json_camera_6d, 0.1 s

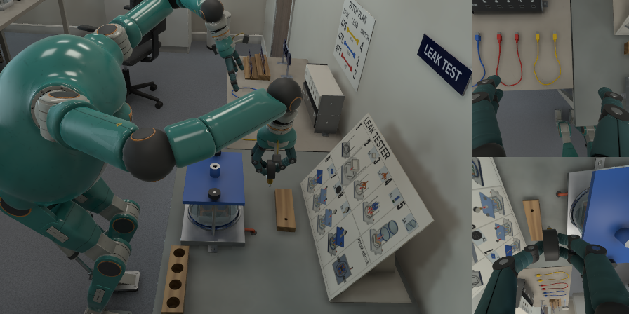R 89 26 979, -4 65 76, -100 -6 -1, 13, tips 0 -14 144, 12 15 146, -12 16 146. L 5 -270 1334, 34 78 52, -6 57 -82, 126, tips 0 84 140, 12 -83 142, -12 -82 141. Base. Camera 775, 6 -81 -58
{"right": {"position": [0.089, 0.026, 0.979], "rotation": [-0.040, 0.759, -0.650, -0.998, -0.057, -0.006], "gripper": 0.013, "thumb": [0.000, -0.014, 0.144], "index": [0.012, 0.015, 0.146], "middle": [-0.012, 0.016, 0.146]}, "left": {"position": [0.005, -0.270, 1.334], "rotation": [0.939, -0.247, -0.239, -0.057, 0.573, -0.817], "gripper": 0.126, "thumb": [0.000, 0.084, 0.140], "index": [0.012, -0.083, 0.142], "middle": [-0.012, -0.082, 0.141]}, "base": [0.000, 0.000, 0.000]}

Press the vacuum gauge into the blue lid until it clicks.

{"right": {"position": [0.053, -0.006, 0.961], "rotation": [-0.025, 0.760, -0.649, -0.998, -0.054, -0.025], "gripper": 0.000, "thumb": [0.000, 0.021, 0.121], "index": [0.012, -0.015, 0.130], "middle": [-0.012, -0.013, 0.131]}, "left": {"position": [0.005, -0.270, 1.334], "rotation": [0.939, -0.247, -0.239, -0.057, 0.574, -0.817], "gripper": 0.126, "thumb": [0.000, 0.084, 0.140], "index": [0.012, -0.083, 0.141], "middle": [-0.012, -0.082, 0.141]}, "base": [0.000, 0.000, 0.000]}
